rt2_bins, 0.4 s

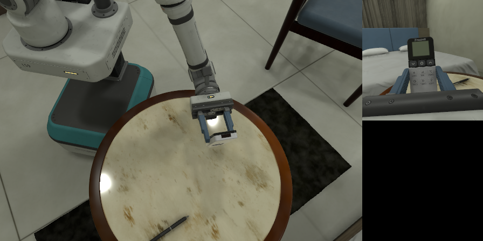R 306 598 698, 93 36 8, 36 -93 2, 53. Camera 578 574 1284, -45 -12 -89, -21 98 -3

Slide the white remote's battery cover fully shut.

0 123 126 112 128 128 128 169
